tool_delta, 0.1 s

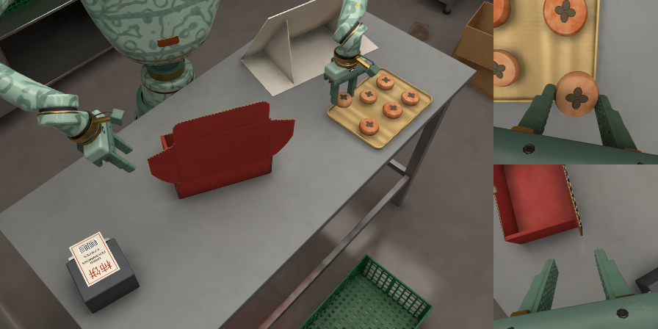R -273 907 677, 46 88 10, 26 -2 -97, 45. L 271 1035 991, 6 99 -10, -85 -1 -53, 49. Base. Camera 1113, 0 81 59, 100 0 0

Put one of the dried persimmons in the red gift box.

R499500500 L511562475499502508495 B500500500
